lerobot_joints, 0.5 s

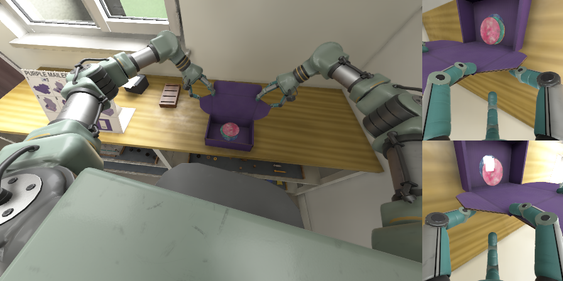R joints 82 24 -85 54 141 -88 -16, 631 -87 205, -6 57 -82, 43 76 49, 63, tips 0 -39 147, 36 19 146, -34 19 146. L joints 75 40 -76 73 131 -84 -3, 605 174 204, 6 -57 -82, -58 65 -50, 63, tips 0 39 146, 35 -18 147, -34 -20 147. Torso joints 425. Base. Head 15 59. Camera 94 18 664, 49 13 -86, 26 -97 0
{"right_j1.pos": 81.7, "right_j2.pos": 23.5, "right_j3.pos": -85.2, "right_j4.pos": 53.8, "right_j5.pos": 141.4, "right_j6.pos": -87.6, "right_j7.pos": -15.6, "right_grip.pos": 44, "right_thumb_x.pos": 0.0, "right_thumb_y.pos": -39.2, "right_thumb_z.pos": 146.7, "right_index_x.pos": 35.7, "right_index_y.pos": 18.6, "right_index_z.pos": 146.5, "right_middle_x.pos": -33.8, "right_middle_y.pos": 19.5, "right_middle_z.pos": 146.5, "left_j1.pos": 75.4, "left_j2.pos": 39.9, "left_j3.pos": -75.6, "left_j4.pos": 72.8, "left_j5.pos": 130.8, "left_j6.pos": -83.5, "left_j7.pos": -3.0, "left_grip.pos": 44, "left_thumb_x.pos": 0.0, "left_thumb_y.pos": 38.9, "left_thumb_z.pos": 146.3, "left_index_x.pos": 35.5, "left_index_y.pos": -18.5, "left_index_z.pos": 146.8, "left_middle_x.pos": -33.6, "left_middle_y.pos": -19.7, "left_middle_z.pos": 146.9, "t1.pos": 425.2, "forward.pos": 0.0, "left.pos": 0.0, "turn_left.pos": 0.0, "pan.pos": 15.0, "tilt.pos": 59.1}

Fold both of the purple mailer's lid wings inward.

{"right_j1.pos": 82.5, "right_j2.pos": 26.1, "right_j3.pos": -89.7, "right_j4.pos": 60.0, "right_j5.pos": 141.6, "right_j6.pos": -81.8, "right_j7.pos": 6.9, "right_grip.pos": 43, "right_thumb_x.pos": 0.0, "right_thumb_y.pos": -38.6, "right_thumb_z.pos": 145.9, "right_index_x.pos": 32.0, "right_index_y.pos": 20.4, "right_index_z.pos": 146.4, "right_middle_x.pos": -33.9, "right_middle_y.pos": 19.5, "right_middle_z.pos": 146.4, "left_j1.pos": 76.6, "left_j2.pos": 41.8, "left_j3.pos": -80.5, "left_j4.pos": 77.0, "left_j5.pos": 130.9, "left_j6.pos": -78.3, "left_j7.pos": 19.4, "left_grip.pos": 44, "left_thumb_x.pos": 0.0, "left_thumb_y.pos": 38.9, "left_thumb_z.pos": 146.8, "left_index_x.pos": 32.6, "left_index_y.pos": -20.3, "left_index_z.pos": 146.8, "left_middle_x.pos": -33.9, "left_middle_y.pos": -20.0, "left_middle_z.pos": 147.0, "t1.pos": 425.1, "forward.pos": 0.0, "left.pos": 0.0, "turn_left.pos": 0.0, "pan.pos": 14.9, "tilt.pos": 59.1}
